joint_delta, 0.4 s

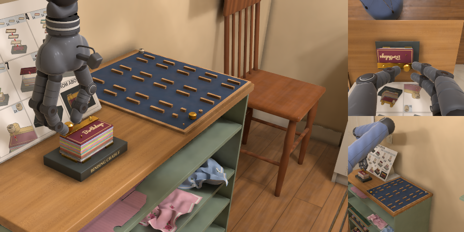R joints 113 3 -110 94 -70 21 106, 715 173 896, 0 0 -100, 26 97 0, 26, tips 0 -25 176, 15 23 178, -15 23 178. Torso joints 561. Camera 264 880 1346, 27 -84 -46, -94 -34 7

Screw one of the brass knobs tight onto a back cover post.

R531484458501553529078501t500500500i500500500m500500500
